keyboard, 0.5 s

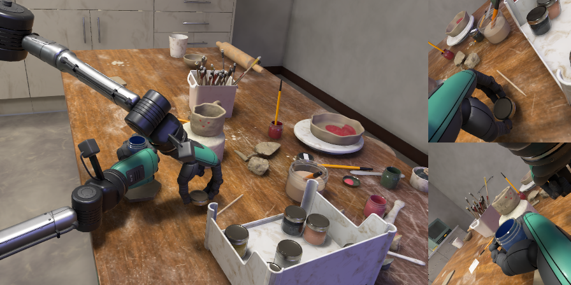R -137 416 726, -29 5 96, 95 -9 29, 0, tips 16 41 122, 24 49 124, 4 46 122, -12 47 122, -27 49 109. L 10 471 623, 0 100 -1, -84 0 -55, 35, tips 14 -21 124, 23 -71 126, 6 -70 125, -10 -43 56, -22 -42 51. Camera 506, 4 49 87, 100 -9 0

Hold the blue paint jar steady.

R> thumb 1 0 0 L> f13 x15
